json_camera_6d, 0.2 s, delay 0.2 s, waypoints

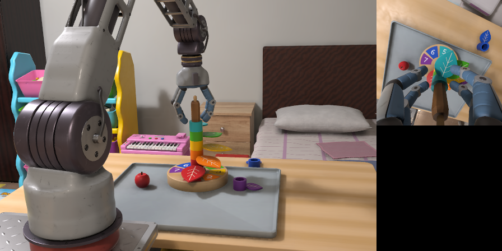R 17 -25 1343, 4 97 25, 98 -9 16, 43, tips 18 -30 147, 18 29 146, -18 29 146, -18 -30 146. Base. Camera 504, -3 -97 -25
{"arm": {"position": [0.017, -0.025, 1.343], "rotation": [-0.176, -0.242, 0.954, 0.983, -0.087, 0.160], "gripper": 0.043, "thumb": [0.018, -0.030, 0.147], "index": [0.018, 0.029, 0.146], "middle": [-0.018, 0.029, 0.146], "ring": [-0.018, -0.030, 0.146]}, "base": [0.000, 0.000, 0.000]}

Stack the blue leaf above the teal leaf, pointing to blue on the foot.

{"arm": {"position": [0.035, -0.067, 1.402], "rotation": [0.006, -0.252, 0.968, 0.999, -0.043, -0.017], "gripper": 0.043, "thumb": [0.018, -0.030, 0.147], "index": [0.018, 0.030, 0.146], "middle": [-0.018, 0.029, 0.146], "ring": [-0.018, -0.030, 0.146]}, "base": [0.000, 0.000, 0.000]}
